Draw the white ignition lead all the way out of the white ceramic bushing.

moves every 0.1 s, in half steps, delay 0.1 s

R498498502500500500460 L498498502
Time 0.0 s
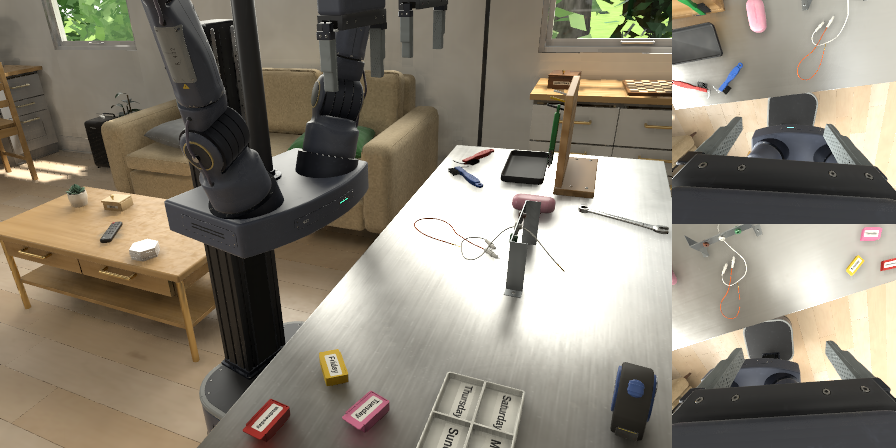C525 R505539459500600500438500422110e431493479 L542538523500600500438500422110e519491597

R504506502498498498460
R514516501496496494460
R526532500495492490460
R540550499493488485460
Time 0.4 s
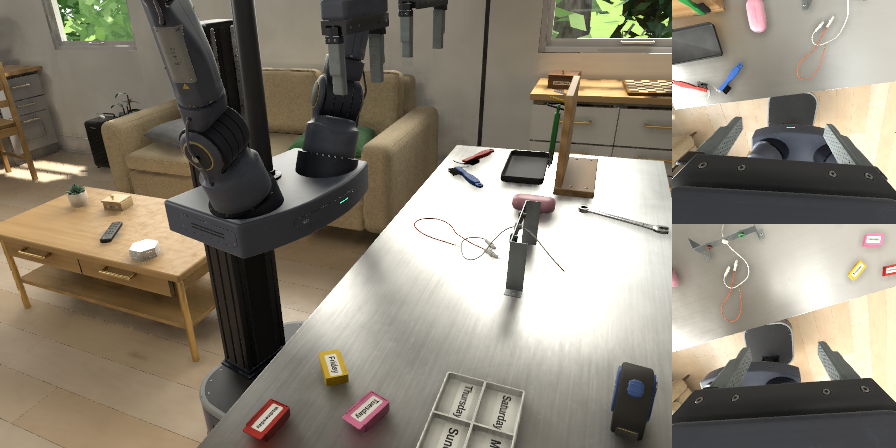C525 R508542459503600498440501420082e431493479 L542538523500600500438500422110e519491597

R554566498491484479460
R562576496490480475473
R566578497490480475500
R568578499488480475500
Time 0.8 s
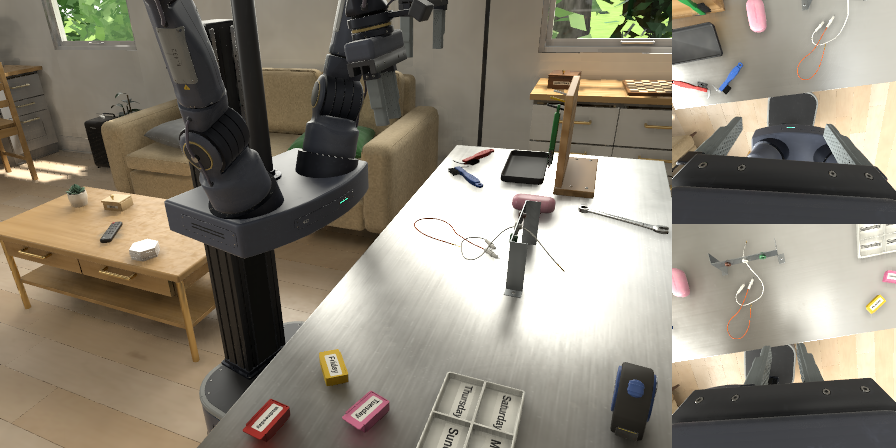C525 R520557458518598493451503413033e432494478 L542538523500600500438500422110e519491597

R568580499488480473500
R568580499488480473500
R568580499488480475500
R566576499490480475500
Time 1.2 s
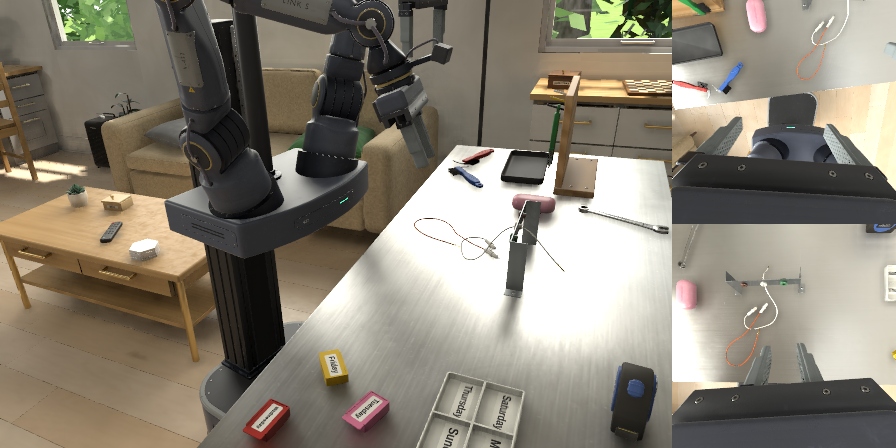C525 R535575457537592489465503406033e439495474 L542538523500600500438500422110e519491597

R564574498492482477500
R560574496491486479500
R556570498493488483500
R552568498495490488500
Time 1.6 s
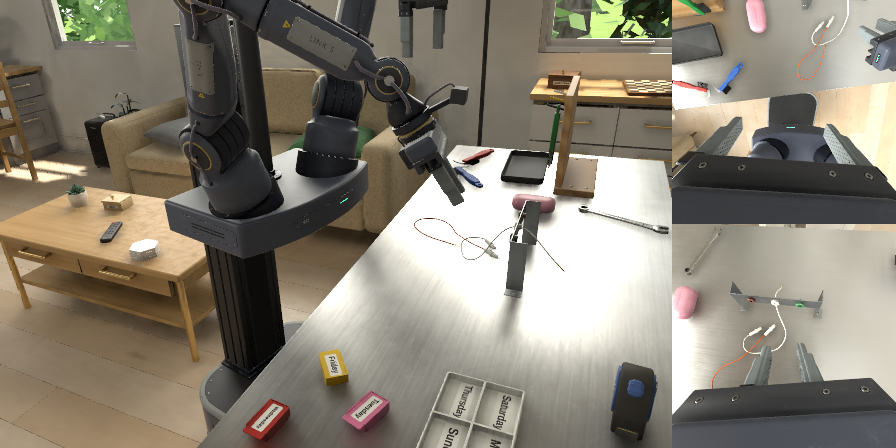C525 R549592456552585489477501403033e450500468 L542538523500600500438500422110e519491597

R540552497497496492500
R526536498496498496500
R514518499 L498500502
R504506498
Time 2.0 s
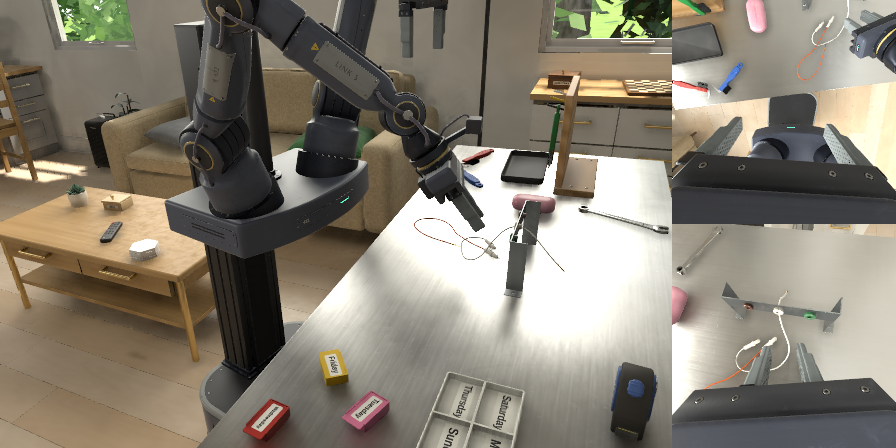C525 R557602456556582489481500402033e462504467 L542538523500600500438500422110e519491597

R500500498
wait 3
R498498502
hold
R498496502
hold
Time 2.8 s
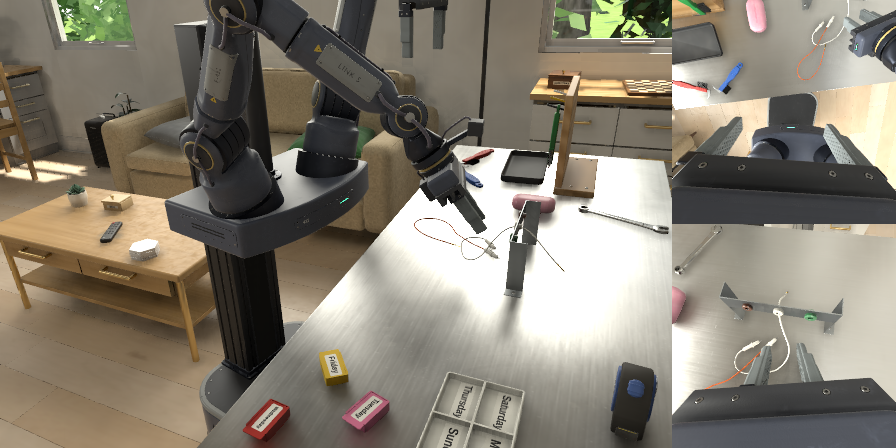C525 R558602455556582489481500402033e464505467 L542538523500600500438500422110e519491597

R498498502
hold
R500500500
R506508498
R514520495
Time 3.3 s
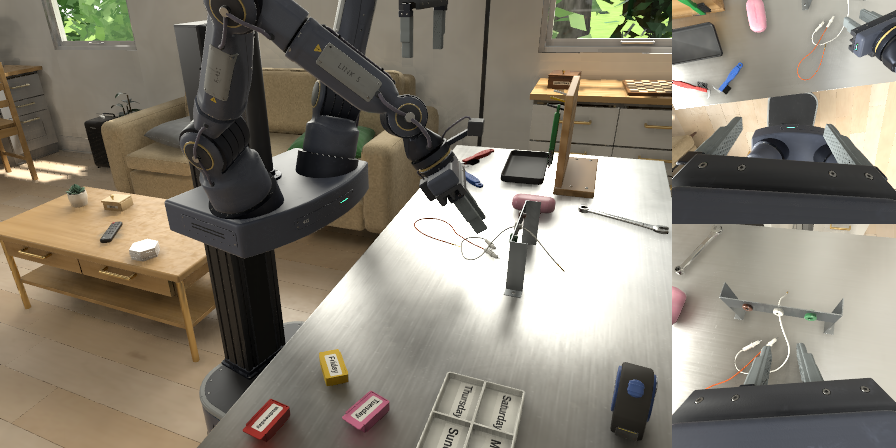C525 R558603455556582489480500402033e464505466 L542538523500600500438500422110e519491597

R523528492
R525530492
R522528494
R518520495
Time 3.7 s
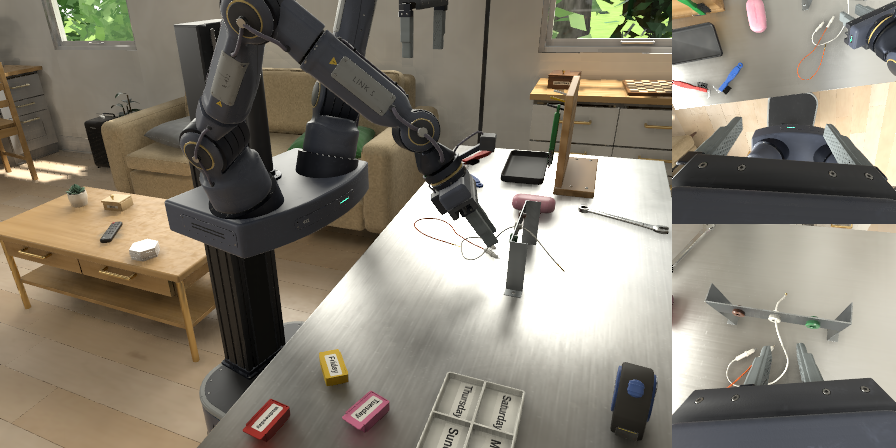C525 R563609454556582489481500402033e470509465 L542538523500600500438500422110e519491597

R508510497
hold
hold
hold
R498498502502500500467
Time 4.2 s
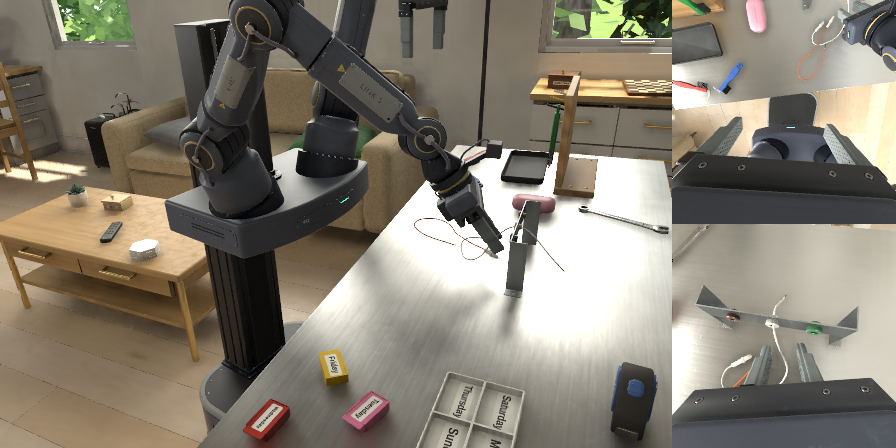C525 R565611453556582489480500402033e473511464 L542538523500600500438500422110e519491597

hold
hold
hold
hold
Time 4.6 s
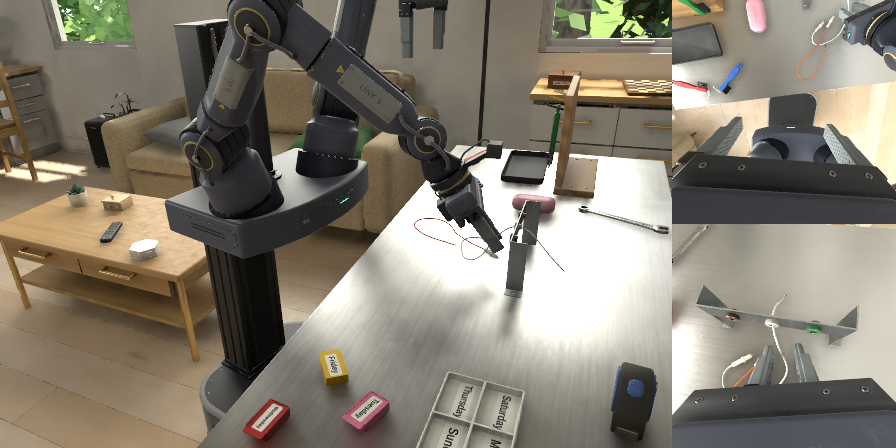C525 R565611453556582489480501402020e472512464 L542538523500600500438500422110e519491597

hold
R498496504500502502500
R493488510502504506500
R485476515503508512500
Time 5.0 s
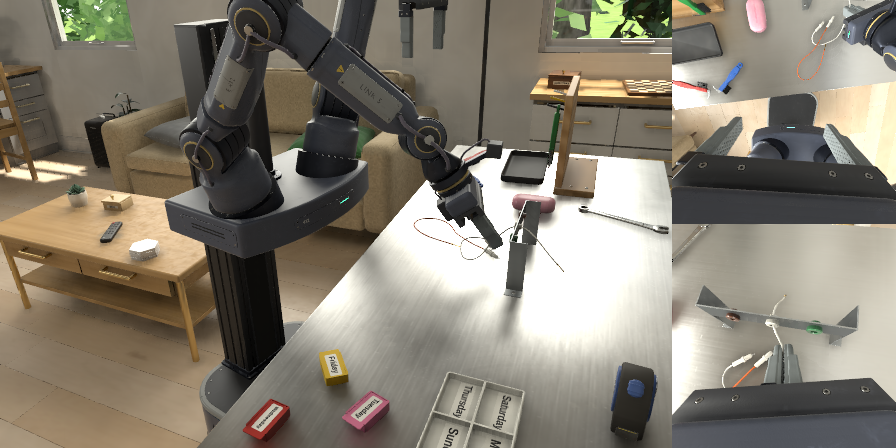C525 R565611453556582489480501402001e473511464 L542538523500600500438500422110e519491597

R476464522505514520500
R468458530506516524500
R458464533508516529500
R447476536510516529500e487488509
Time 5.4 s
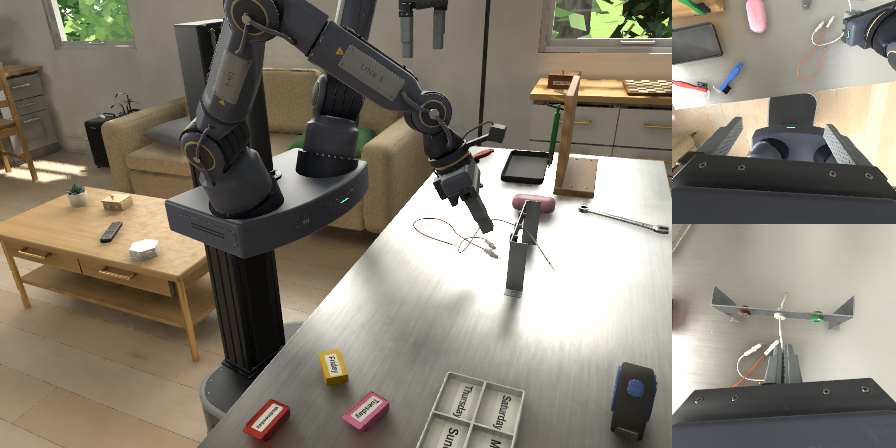C525 R560604457543589488471501404001e470507468 L542538523500600500438500422110e519491597

R444492534508512525500
R440506532507508521500
R438514532507506519500
R438516530509506517500
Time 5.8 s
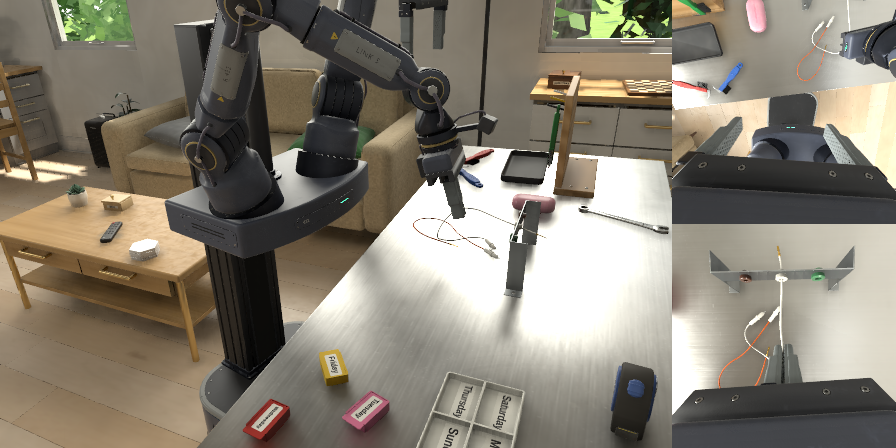C525 R548602465525596490462500407001e467504470 L542538523500600500438500422110e519491597

R438518530509506517500
R440520530507506517500
R446528526507506517500
R456538521507504515500
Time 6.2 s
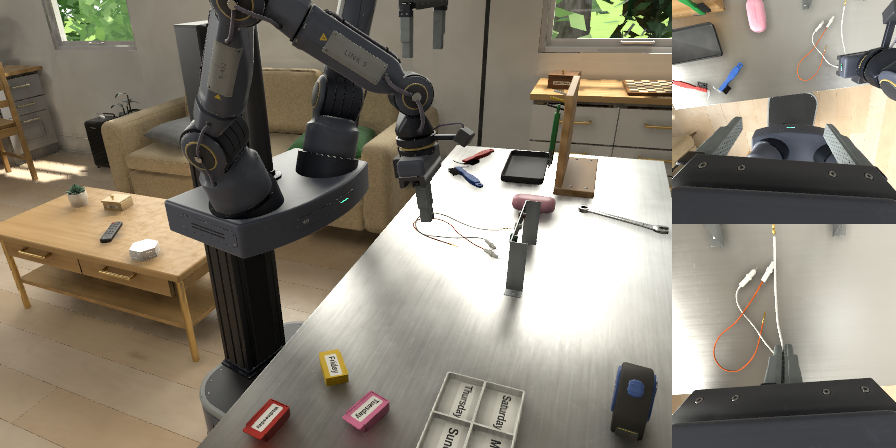C525 R535606471512599495458501409001e464503471 L542538523500600500438500422110e519491597

R469548516505502514500
R481548511503502510500
R487542507503500508500
R492532503504500504500
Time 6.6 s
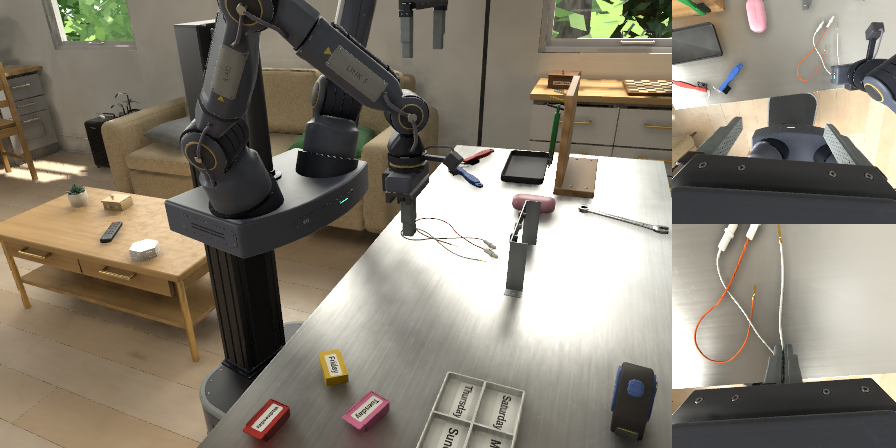C525 R528616475502600499456500410001e469505470 L542538523500600500438500422110e519491597

R496516502
hold
hold
hold
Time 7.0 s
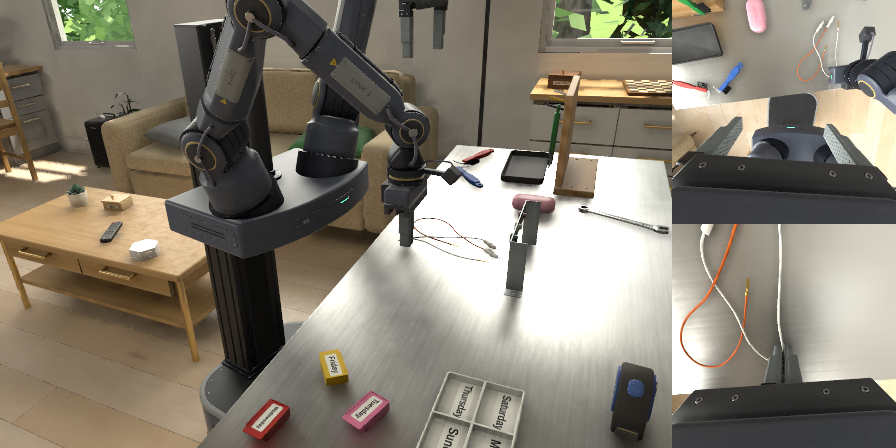C525 R527620475500600501456501410001e471507469 L542538523500600500438500422110e519491597

R500500500500500500532
hold
hold
R498498502
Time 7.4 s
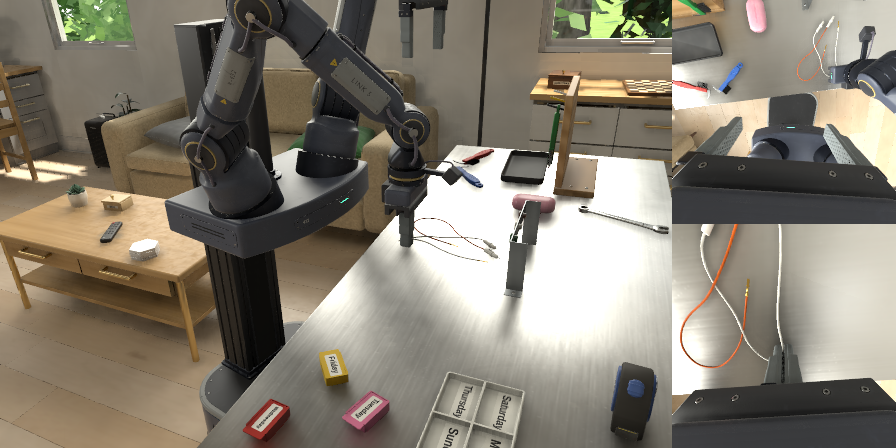C525 R528620475500600501456501410001e471507469 L542538523500600500438500422110e519491597

hold
hold
hold
R498492500
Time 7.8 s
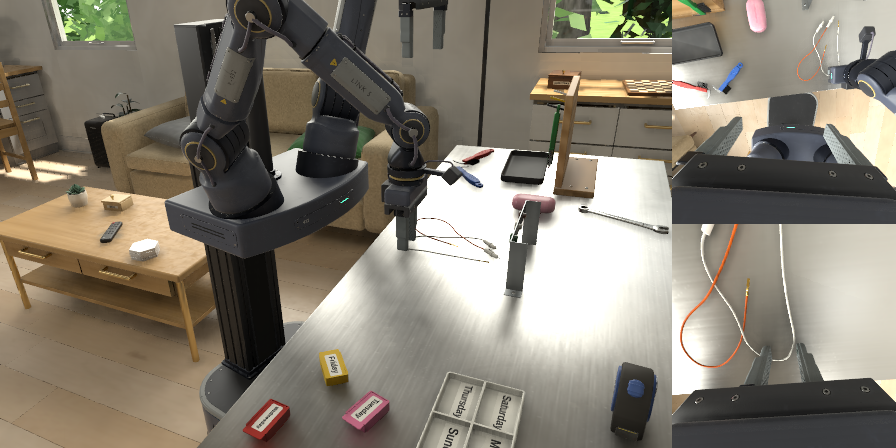C525 R528620475500600501456501410033e471507469 L542538523500600500438500422110e519491597

R498480502
R496462502
R494446504
R492430503
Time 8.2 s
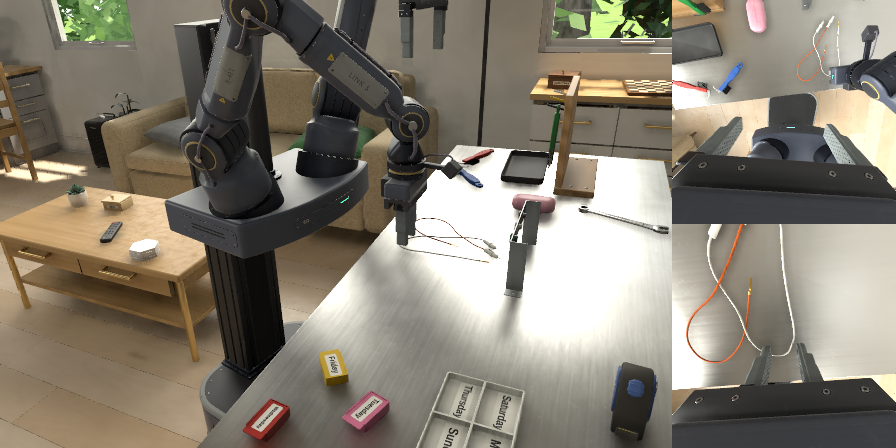C525 R527616475500600501456501410033e469506470 L542538523500600500438500422110e519491597

R492416503
R494418504
R494424504
R494442504
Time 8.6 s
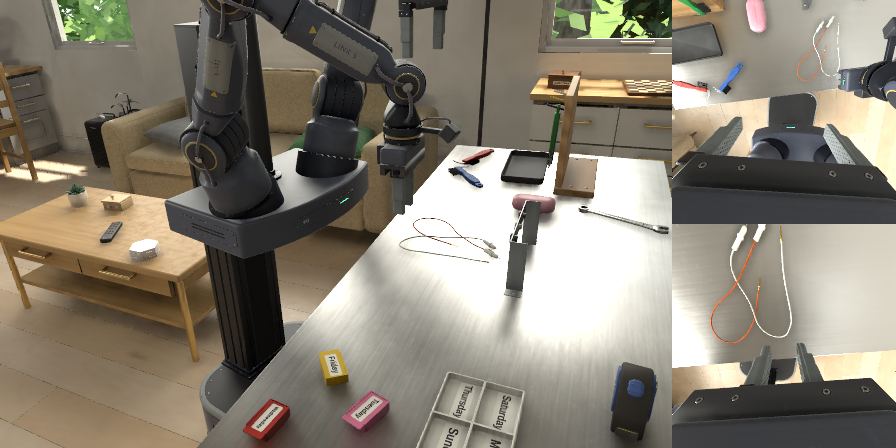C525 R526600476500600501456501410033e459500473 L542538523500600500438500422110e519491597

R496460502
R498478502
hold
R498498502
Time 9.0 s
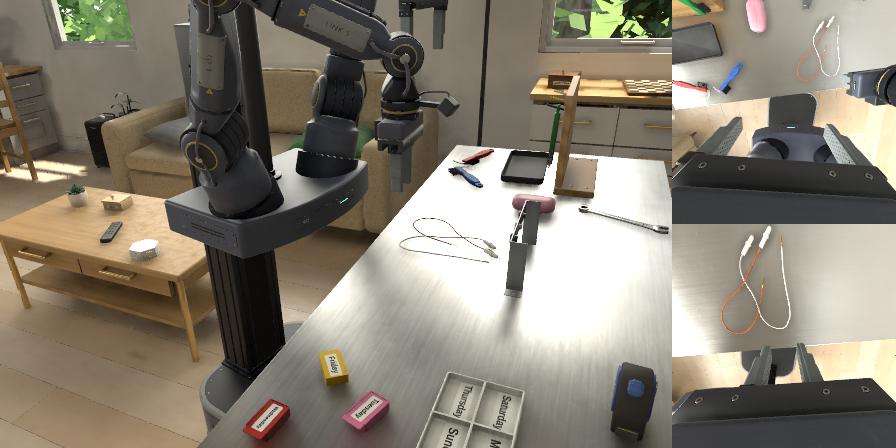C525 R525590476500600501456501410033e455498474 L542538523500600500438500422110e519491597

hold
hold
hold
hold
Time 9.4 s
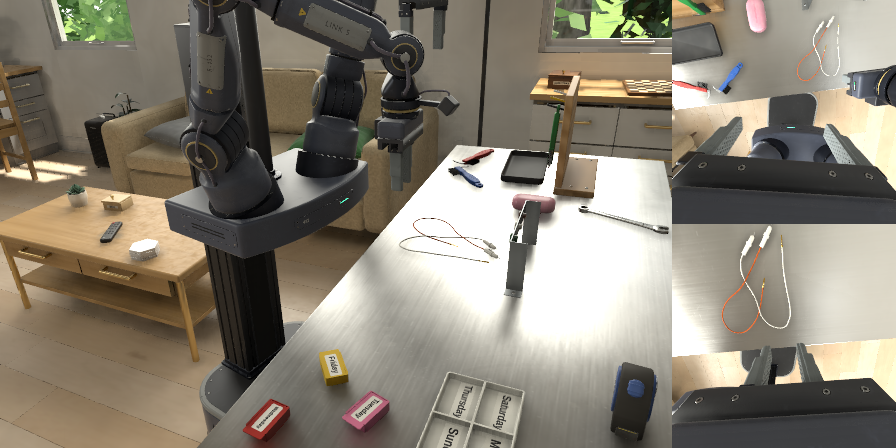C525 R525590476500600501456501410033e455498474 L542538523500600500438500422110e519491597

hold
hold
hold
hold
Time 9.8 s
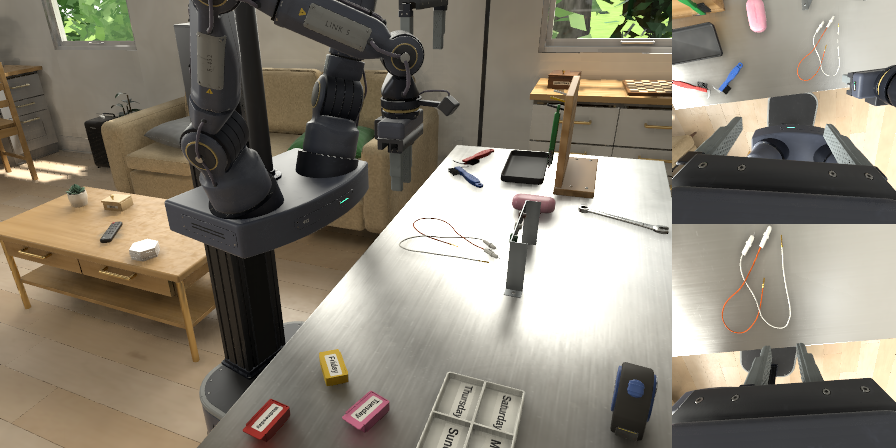C525 R525590476500600501456501410033e455498474 L542538523500600500438500422110e519491597

done
